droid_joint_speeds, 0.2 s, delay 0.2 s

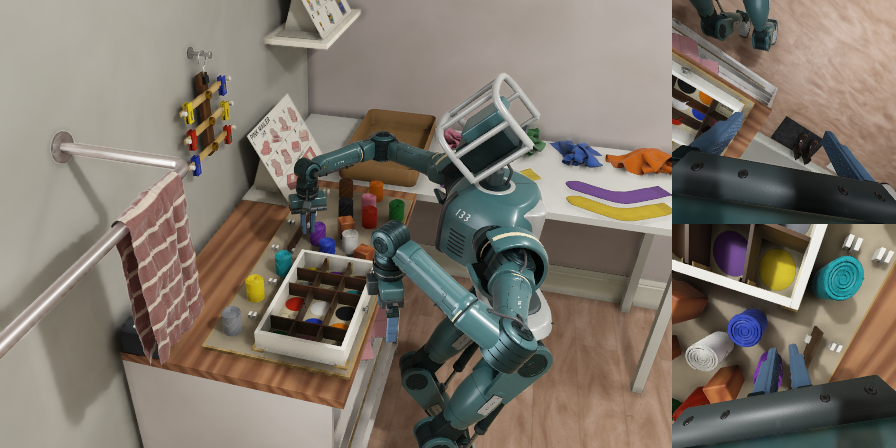R joints 84 56 -82 93 -93 93 -62, 491 -309 113, 0 1 -100, 99 16 0, 15. L joints 112 72 -82 115 -69 114 -132, 351 328 290, -1 -1 -100, 0 100 -1, 110. Torso joints 371. Base. Camera 561 1368 1210, -8 -84 -54, -100 9 0

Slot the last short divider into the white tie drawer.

[0.02, 0.05, -0.03, -0.35, -0.01, -0.08, 0.27, 0.86, 0.00, 0.00, 0.00, 0.00, 0.00, 0.01, 0.00, 0.00, -0.002, 0.000, 0.000, 0.00]
